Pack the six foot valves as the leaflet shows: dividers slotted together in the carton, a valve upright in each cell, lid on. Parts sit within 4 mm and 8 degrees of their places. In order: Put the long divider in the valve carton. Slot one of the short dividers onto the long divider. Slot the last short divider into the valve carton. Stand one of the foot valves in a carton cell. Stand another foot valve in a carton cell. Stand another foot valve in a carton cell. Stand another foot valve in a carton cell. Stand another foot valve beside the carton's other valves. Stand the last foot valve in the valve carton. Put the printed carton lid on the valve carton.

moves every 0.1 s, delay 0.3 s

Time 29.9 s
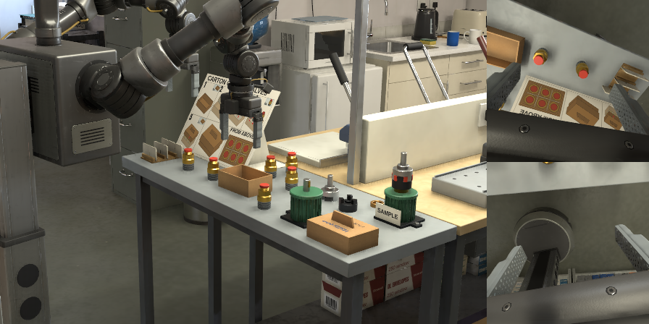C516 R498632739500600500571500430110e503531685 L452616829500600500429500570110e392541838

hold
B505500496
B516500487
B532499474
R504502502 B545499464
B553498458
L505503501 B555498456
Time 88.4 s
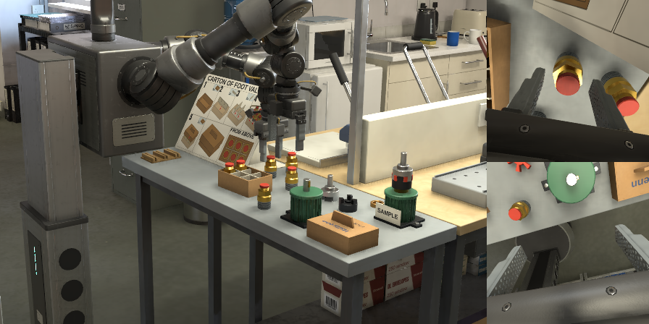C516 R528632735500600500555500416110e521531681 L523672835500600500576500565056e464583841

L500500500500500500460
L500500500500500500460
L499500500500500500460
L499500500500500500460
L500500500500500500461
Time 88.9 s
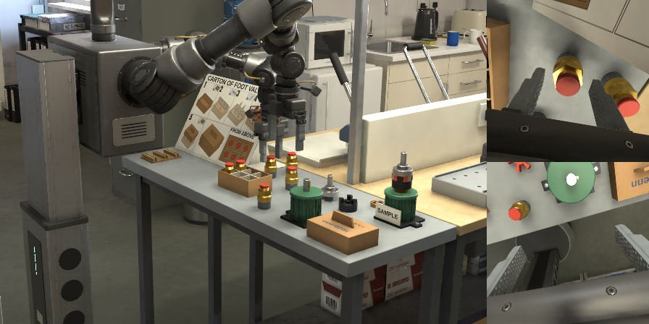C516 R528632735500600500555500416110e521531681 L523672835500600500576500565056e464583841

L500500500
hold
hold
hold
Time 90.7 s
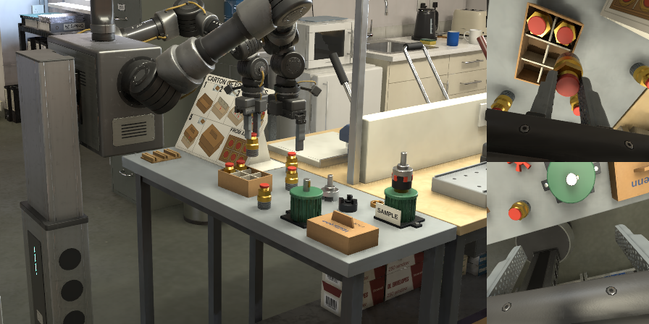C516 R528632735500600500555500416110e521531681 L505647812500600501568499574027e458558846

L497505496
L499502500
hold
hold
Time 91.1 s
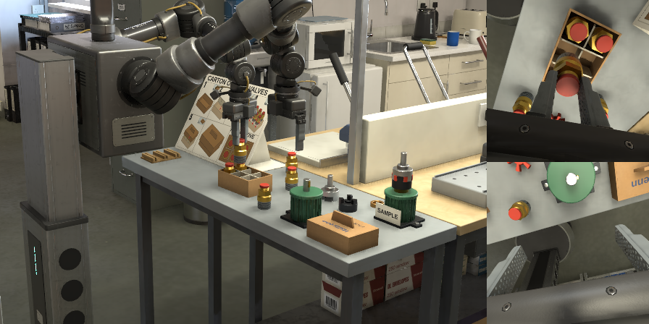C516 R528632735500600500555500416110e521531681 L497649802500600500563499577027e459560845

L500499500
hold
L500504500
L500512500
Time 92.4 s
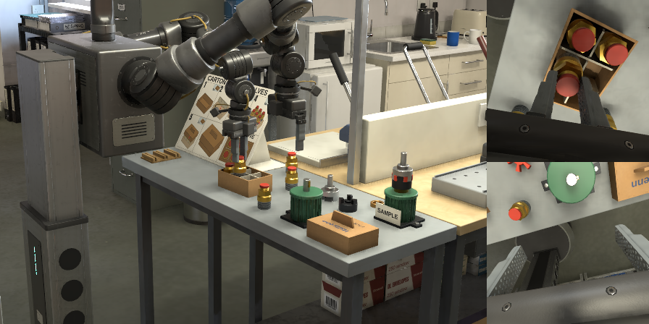C516 R528632735500600500555500416110e521531681 L497663802500600499563501577027e461570845

L500511500
L500506500
L500502500
L499500500
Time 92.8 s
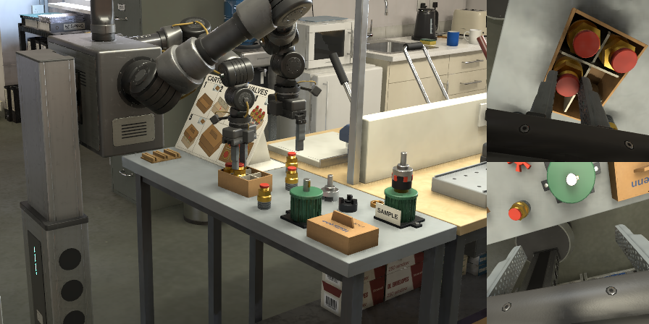C516 R528632735500600500555500416110e521531681 L497669802500600499563501577027e462574845

hold
hold
L500500500500500500510
L500500500500500500509
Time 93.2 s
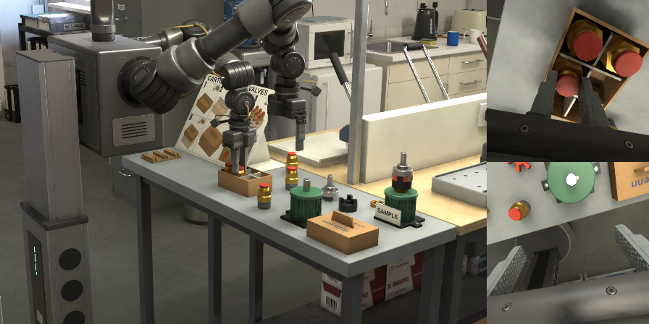C516 R528632735500600500555500416110e521531681 L497671802500600500563500577027e462576845

hold
hold
hold
hold
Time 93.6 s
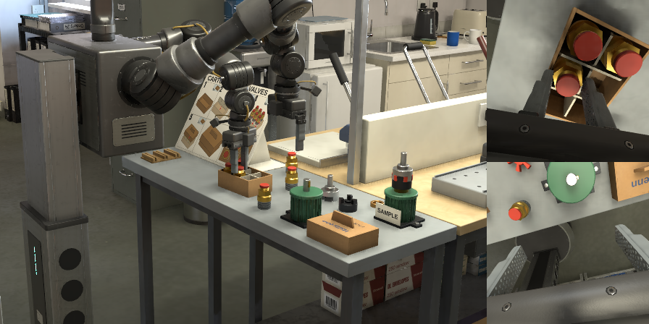C516 R528632735500600500555500416110e521531681 L497671802500600499563500577036e462576845

R499502489500499500460e503508487 L499489501e499489499
R499505477500498500460e504516472 L498478503
R499509461500497500460e500520459 L492470513
R499511450500497500460e494522450 L483469525501500500509
R498512446500496500470 L477477538
R497512445499496500500 L472489545
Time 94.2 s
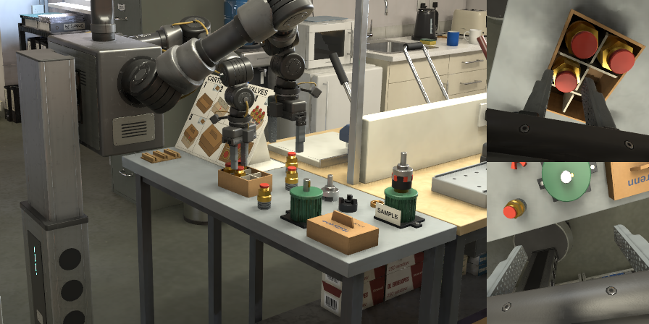C516 R528633731500600500556500417100e522534675 L497667803500600499563500577036e461572845

R498512445499496500500e480528445 L471498548
R499512445499496500500e475524449 L472502548
R499512447499496500500e472520454 L473503544500500501500
R499511449499496499500e470517460 L474503542
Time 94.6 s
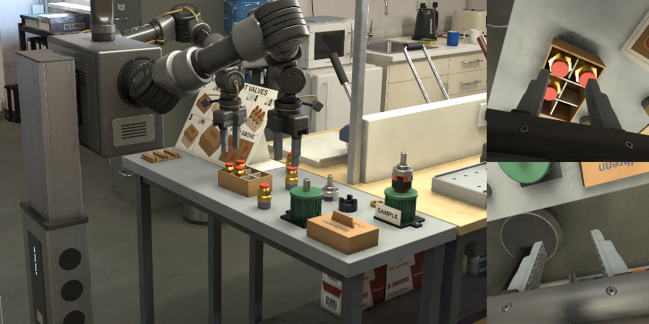C516 R527638709500600501560501420056e518544653 L488657816501600500563499577045e452564860

R498512452499496499500e469512466 L475503540
R498513454499497500500e468500474 L475504541
R499516455499497500500e470495480 L475503541
R499523454499496500500e474495484 L474503544
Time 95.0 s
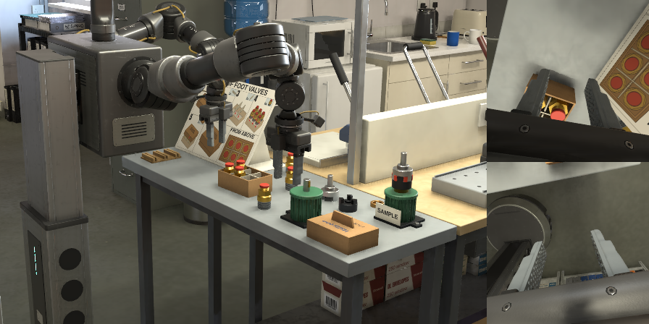C516 R526642690499600501564501423056e506555633 L479658833500600500563500577045e439564875

R499534460499495500500 L472503547
R500545476499495499500 L472504546e458501522
R503549497500495499500 L474504542
R510543520500495500500 L480503534
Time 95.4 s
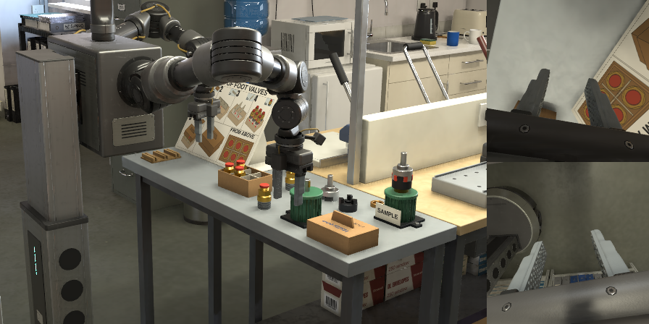C516 R525650669499600501569501428056e494555624 L467660853500600500563500577045e424565887

R513530531500496500500 L487502523
R509515525 L494501511
R505504514499499499500
R503500509
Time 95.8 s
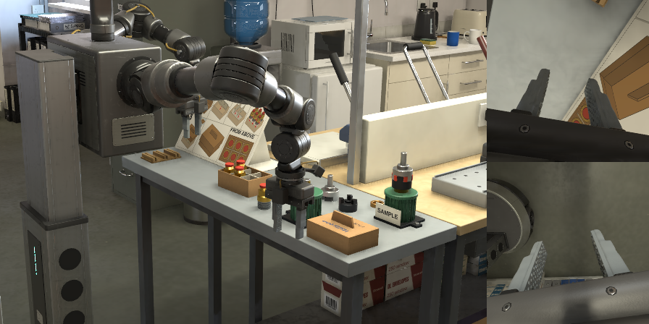C516 R526667664500600500574501432056e498568622 L457661869500600500563500577045e408566895

R502500508500499500500
R502500509
R503500509500499500500
R502501509
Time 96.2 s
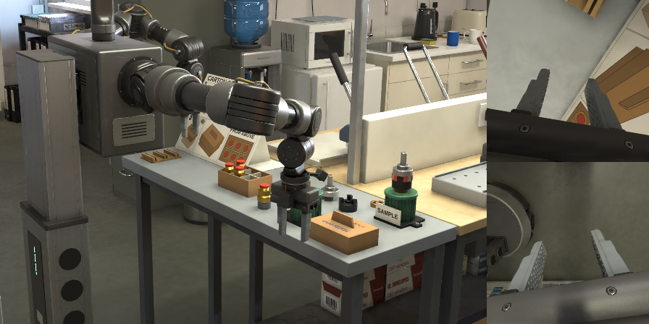C516 R530672673500600500576500435056e503583624 L455661873500600500563500577045e405566896

R502501508e506512505
R502500508500499500500e508502506 Le501499499
R503499509e508500506
R503499510e509499507
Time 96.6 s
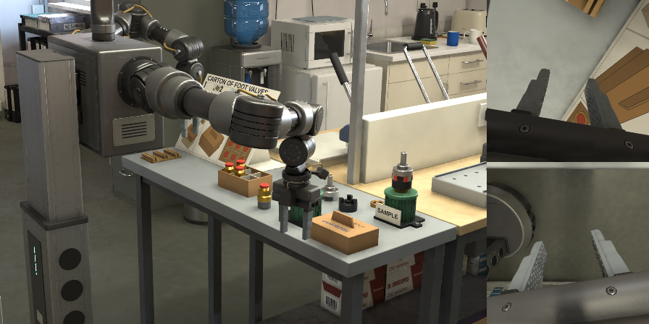C516 R531673677500600500577500436056e505590625 L455661873500600500563500577045e405566896

R503498511500499500500e510499507
R500499518500498500500e515500513
R498498531500497500500e523499521
R494496539500497500500e529496530
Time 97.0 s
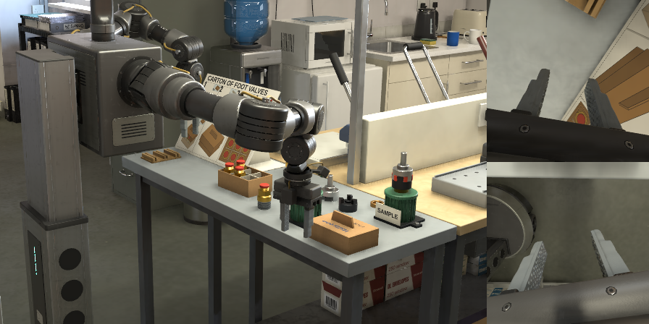C516 R532673681500600500577500437056e508591628 L455661873500600500563500577045e405566896

R484494544500497500500e530493533
R473493545500496500500e531492539 L500500501
R468491546500496500500e532489545
R469491546500496500500e532482553 Le500499500
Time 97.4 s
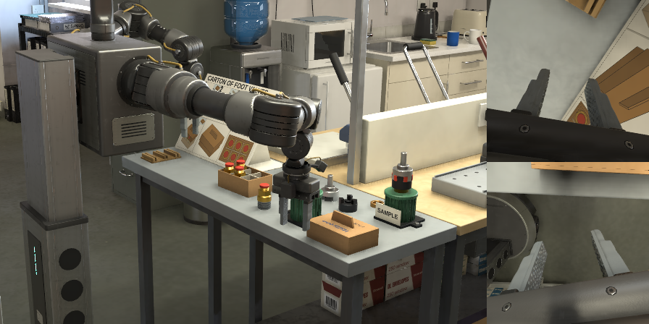C516 R531672692500600500579500439056e517590636 L455661873500600500563500577045e405566896

R473491549500496501500e531475563
R478491551500496501500e526469571
R483491554500496501500e520465574
R489491555500496500500e513468570
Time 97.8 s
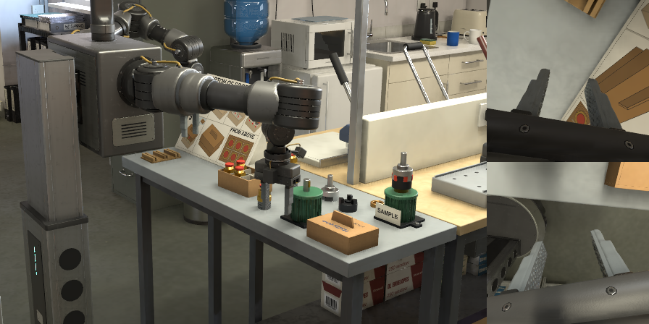C516 R520669711501600500583499444056e530585655 L455661873500600500563500577045e405566896

R495490556501496500500e505478565
R499491556501496501500e501487556
R503493555501496501500
R506496553500496500500
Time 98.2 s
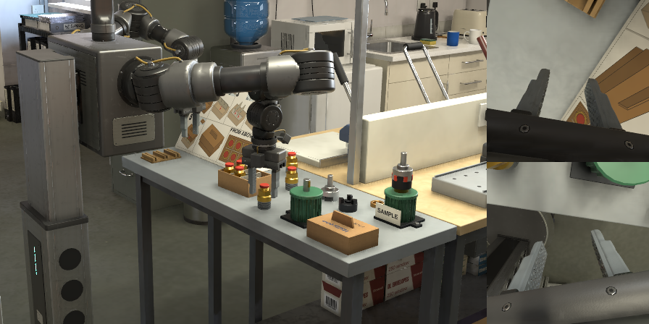C516 R513665733500600499586499448056e539572685 L455661873500600500563500577045e405566896

R505505540500497500500
R503512524501498500500
R501510509
hold
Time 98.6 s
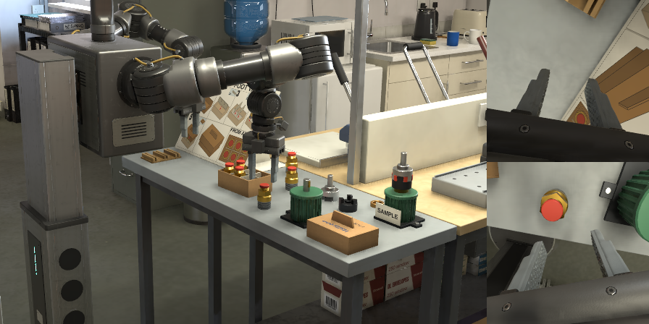C516 R514662756500600499588500453056e539568707 L455661873500600500563500577045e405566896

R500500499
hold
hold
hold
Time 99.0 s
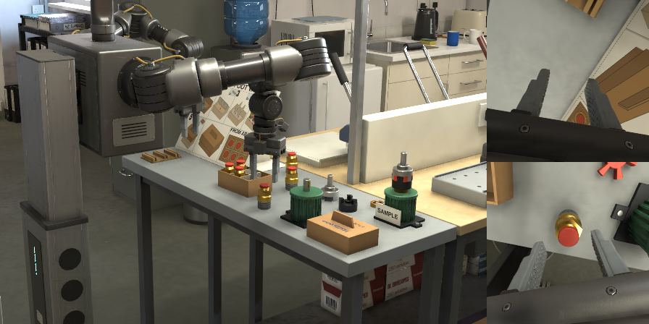C516 R515665762500600500589500455056e539571713 L455661873500600500563500577045e405566896

R500506500
R501512499
R501515499
R500514500
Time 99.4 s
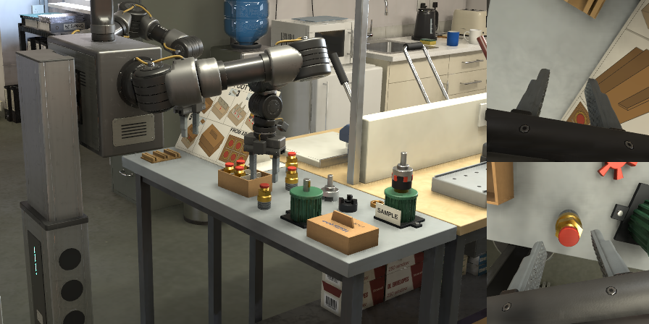C516 R515665763500600500589500455056e539571713 L455661873500600500563500577045e405566896

R499509500
hold
R500500500
hold
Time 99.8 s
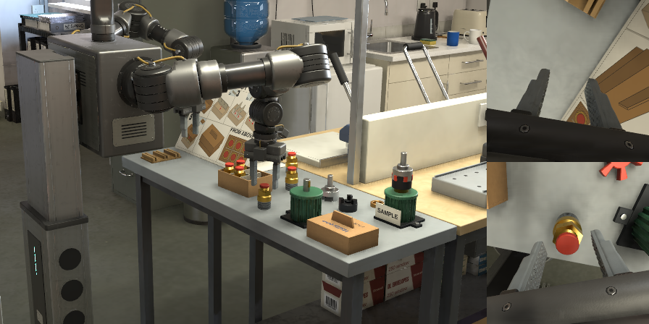C516 R515671762500600500589500455056e540575714 L455661873500600500563500577045e405566896

hold
R500500500500500500460
R500500500500500500460
R500500500500500500460
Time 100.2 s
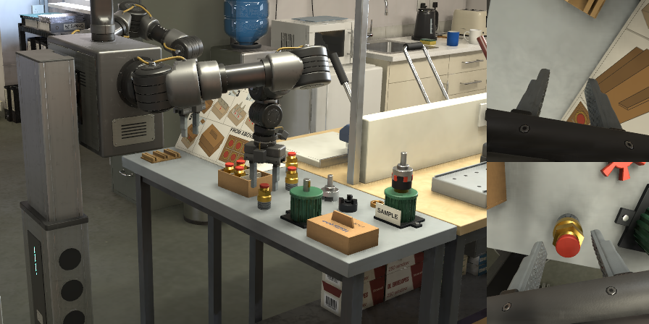C516 R515672762500600500589500455056e540576714 L455661873500600500563500577045e405566896

R500500500500500500460
R500500500500500500467
hold
hold
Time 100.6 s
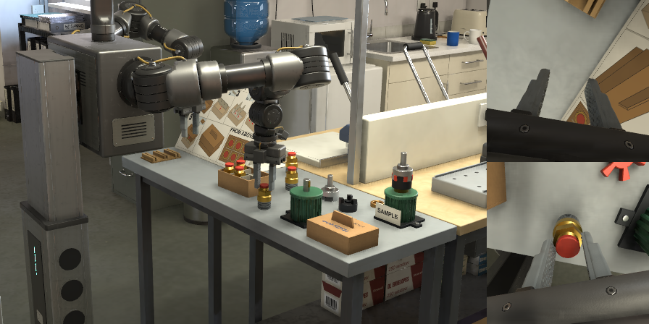C516 R515672762500600500589500455028e540576714 L455661873500600500563500577045e405566896

hold
R500491500
R499481501
R498467504e496473500
R497459508500499500500e493466503
R493457518500498500500
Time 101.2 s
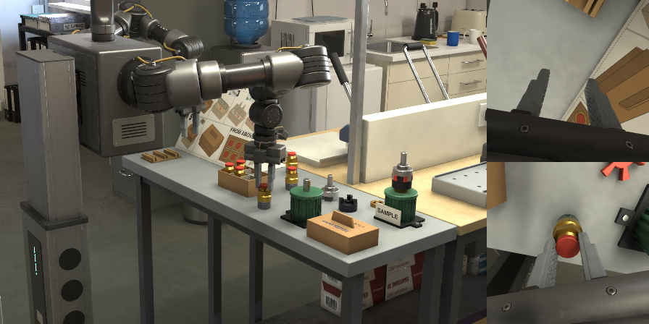C516 R515671762500600500589500455027e540575713 L455661873500600500563500577045e405566896

R489463527499497500500e487467523
R487474537499496500500e483469535
R486483544500495500500e481478541
R484491545500495500500e482490542
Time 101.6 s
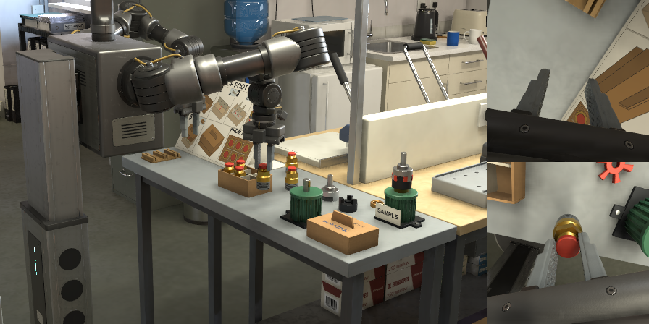C516 R514656766500600501590500456027e537563715 L455661873500600500563500577045e405566896

R484496542501495500500e483498539
R488502532501496500500
R493506520
R497507509500499500500
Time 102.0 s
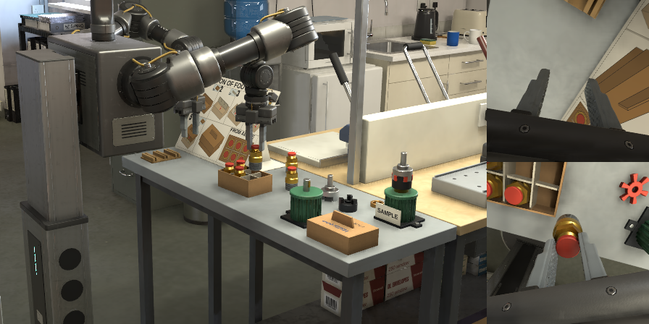C516 R508648783500600499593500462027e530554731 L455662873500600500563500577045e405566896

R499504502
R500501499
R500500499
hold
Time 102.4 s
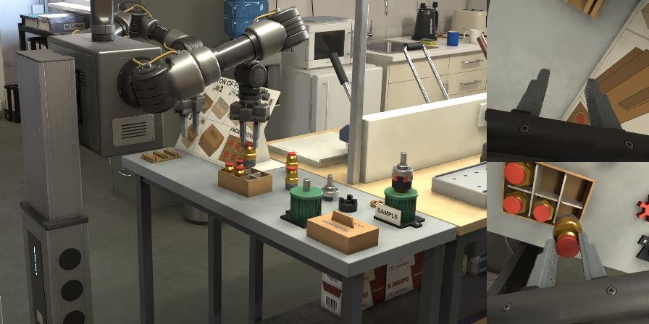C516 R505650793500600500594500466027e526556741 L455661873500600500563500577045e405566896

hold
hold
R500507500
R500516500501500499500
R500521500
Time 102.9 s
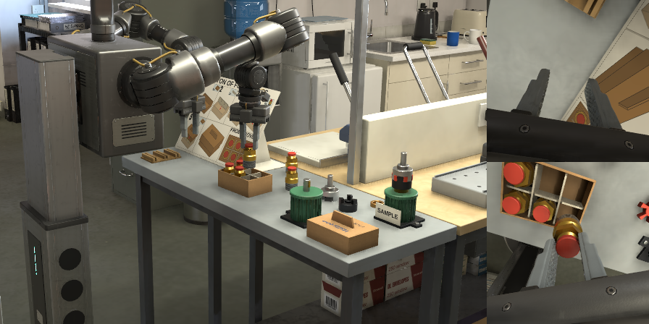C516 R505650793500600500594500466027e526556741 L455661873500600500563500577045e405566896

R500521500
R500521500
R500519500
R499515499
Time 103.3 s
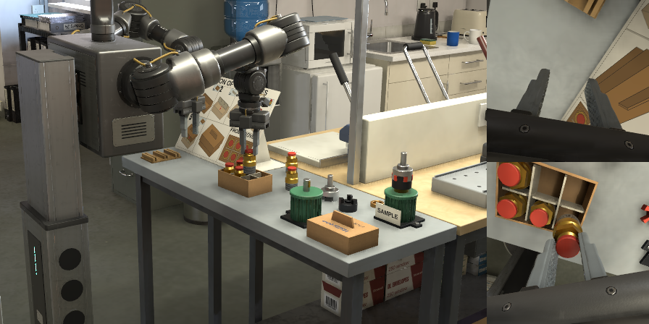C516 R505656793501600501594500466027e527561742 L455661873500600500563500577045e405566896

R499512499
R500512500
R500514500e501508502
R500512500e500507503
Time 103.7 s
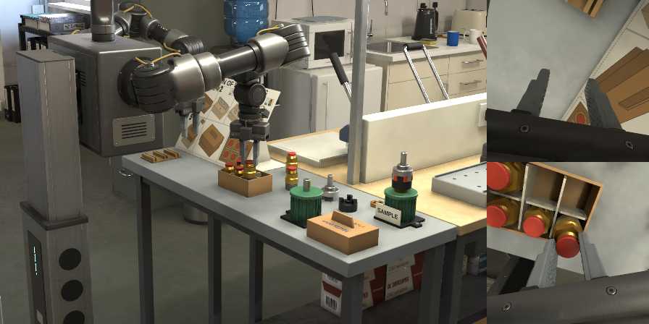C516 R505664793501600501594500466027e528567744 L455661873500600500563500577045e405566896

R500509500e500505502
hold
hold
hold
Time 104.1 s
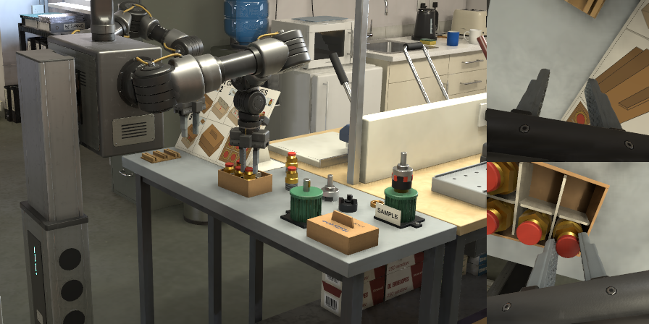C516 R505670793500600501594500466027e528571745 L455661873500600500563500577045e405566896

R500500500500500500510
R500500500500500500509
hold
hold
hold
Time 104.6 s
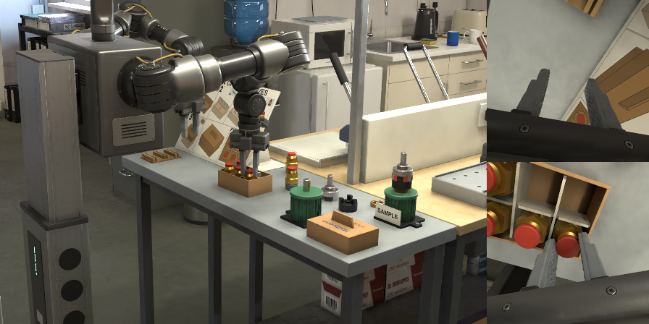C516 R505671793501600501594500466027e528571745 L455661873500600500563500577045e405566896

hold
R500489500
R503477501500499500500
R516469505500496500500
R530469510499493501520
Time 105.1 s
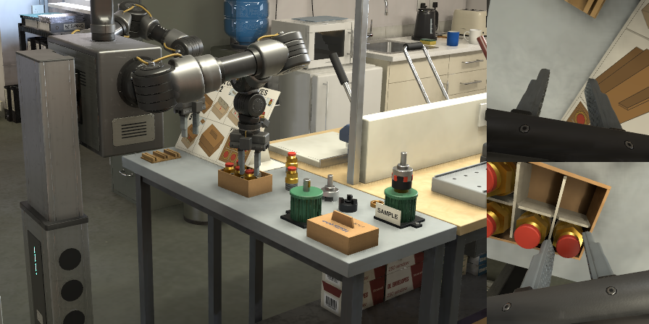C516 R505671793501600501594500466036e528571745 L455661873500600500563500577045e405566896

R543481515499491501500e497485498
R550496518500489500500e496496505
R553507519500488500500e496506510
R550512518500489500500e495512514
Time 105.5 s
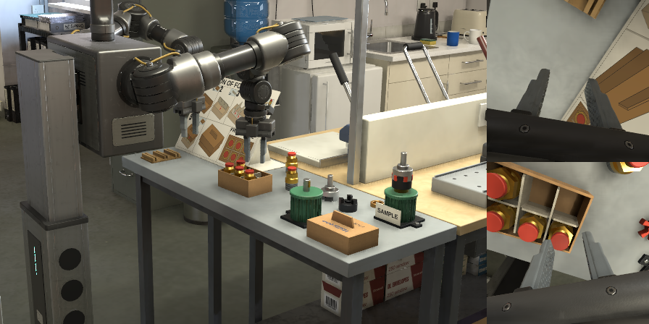C516 R511660795500600500596500471036e528564742 L455661873500600500563500577045e405566896

R536516512500492499500
R521517508500495499500
R509512503500497499500
R503505501501499499500
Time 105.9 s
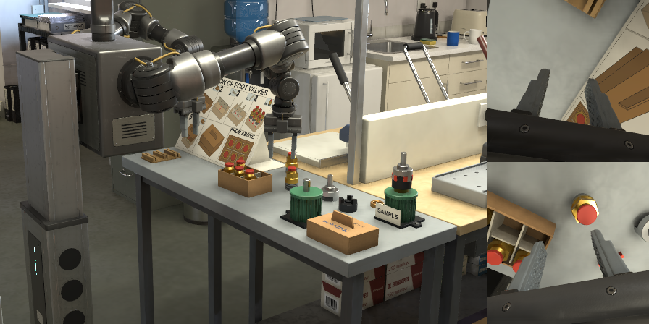C516 R532661802499600500599501486056e526565746 L455661873500600500563500577045e405566896

hold
hold
hold
R499506500
